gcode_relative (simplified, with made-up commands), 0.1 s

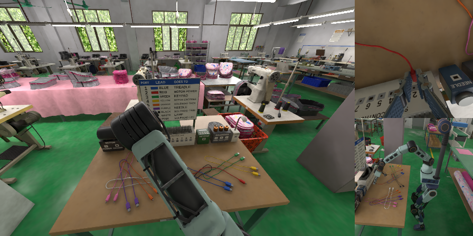R 633 214 96, 35 0 -94, 0 100 0, 13. Base. Head -6 32. Camera 9 126 724, 84 -9 -53, -10 -99 0

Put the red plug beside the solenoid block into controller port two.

G91 G1 X0.9 Y-0.1 Z-1.2 A0.0 B0.0 C0.0 S0.0
